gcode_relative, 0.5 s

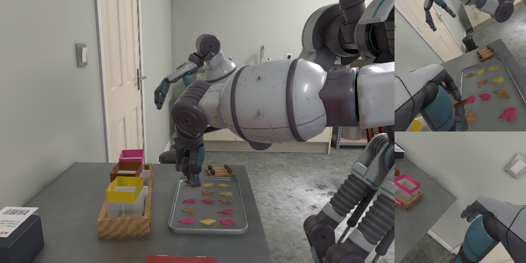R 666 -189 209, 0 0 -100, 100 0 0, 119, tips 21 -14 152, 30 130 154, 6 130 155. L 655 256 82, 0 -2 -100, -22 97 -1, 6, tips 24 -38 134, 27 -73 136, 9 -55 82. Base. Camera 713 1006 418, -10 -96 -26, -99 10 0

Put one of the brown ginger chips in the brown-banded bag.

T2 G91 G1 X100.9 Y-34.0 Z32.8 A0.0 B0.0 C0.0 S0.0
